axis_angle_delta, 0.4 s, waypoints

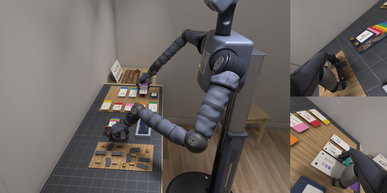R 450 -469 59, 0 0 -100, 100 -4 0, 55, tips 15 12 125, 24 82 125, 6 82 125, -10 41 60, -21 41 55. L 554 174 64, 0 0 -100, -100 4 0, 55, tips 15 -12 125, 24 -82 125, 6 -82 125, -10 -41 61, -21 -40 55. Base. Camera 390 1066 802, 3 -88 -47, -100 -3 0

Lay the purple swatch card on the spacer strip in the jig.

right position: 0.0 0.0 0.0; gripper: 4.0; thumb: 0.0 0.5 0.0; index: 0.0 -0.3 0.0; middle: 0.0 -0.2 0.0; ring: 0.0 0.0 0.0; little: 0.0 0.0 0.0
left position: -6.2 -4.4 4.2; rotation: 0.82 0.45 0.36 0.1; gripper: 4.0; thumb: 0.0 -0.4 0.0; index: 0.0 0.2 0.0; middle: 0.0 0.2 0.0; ring: -0.1 0.0 0.0; little: 0.0 0.0 0.0
base: 0.0 0.0 0.0
